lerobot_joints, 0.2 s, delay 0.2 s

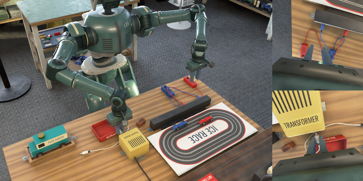R joints 96 37 -110 82 -83 75 -137, 531 -215 871, -1 -1 -100, 1 -100 1, 12. L joints 111 56 -115 101 -79 81 -139, 464 294 945, -1 1 -100, 0 -100 -1, 28. Torso joints 360. Base. Camera 1328 -615 1842, -66 41 -63, 52 85 0
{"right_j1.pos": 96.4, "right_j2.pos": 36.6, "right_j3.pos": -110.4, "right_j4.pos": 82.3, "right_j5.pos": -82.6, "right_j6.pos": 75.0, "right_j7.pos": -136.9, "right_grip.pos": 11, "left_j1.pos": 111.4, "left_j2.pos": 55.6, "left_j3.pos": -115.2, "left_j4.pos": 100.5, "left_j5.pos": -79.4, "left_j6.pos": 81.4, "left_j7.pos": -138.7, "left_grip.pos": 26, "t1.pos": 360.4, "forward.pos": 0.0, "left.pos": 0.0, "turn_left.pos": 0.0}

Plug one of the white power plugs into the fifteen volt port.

{"right_j1.pos": 95.2, "right_j2.pos": 36.1, "right_j3.pos": -110.5, "right_j4.pos": 80.5, "right_j5.pos": -83.0, "right_j6.pos": 74.1, "right_j7.pos": -137.9, "right_grip.pos": 0, "left_j1.pos": 111.4, "left_j2.pos": 55.6, "left_j3.pos": -115.2, "left_j4.pos": 100.5, "left_j5.pos": -79.4, "left_j6.pos": 81.4, "left_j7.pos": -138.7, "left_grip.pos": 26, "t1.pos": 360.4, "forward.pos": 0.3, "left.pos": 0.0, "turn_left.pos": 0.0}
